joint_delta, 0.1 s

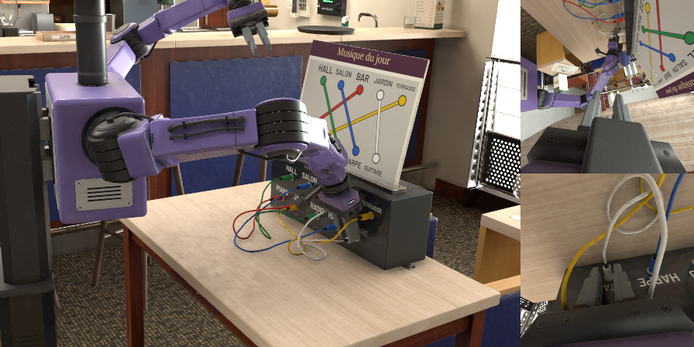R joints 107 33 56 94 69 59 -144, 603 -136 62, 37 8 -93, -21 98 0, 24. L joints 130 59 83 95 120 89 -90, 475 149 460, 11 -77 -62, 94 -13 33, 24. Torso joints 732. Base. Camera -89 -1396 644, 33 90 -30, 94 -34 3

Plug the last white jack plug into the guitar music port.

R572555506594499555498500 L500501500501500499501500
